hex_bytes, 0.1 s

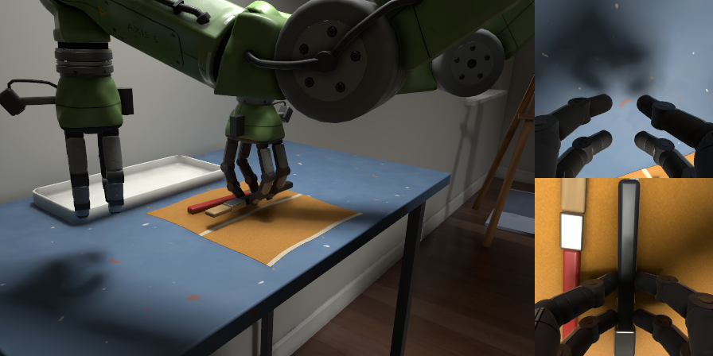R -15 255 722, 1 100 0, 79 0 -61, 11, tips 18 -11 146, 18 16 146, -18 15 146, -18 -13 146. L -202 201 527, 0 100 0, -41 1 91, 21, tips 18 19 147, 18 -18 147, -18 -18 147, -18 18 147. Base. Camera 1148, 1 30 95, 100 -3 0

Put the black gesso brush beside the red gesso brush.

800800838800800800FFF800800800800800800800800800800800800800800800800800800D4E800800800800800800800800800800800800800800800
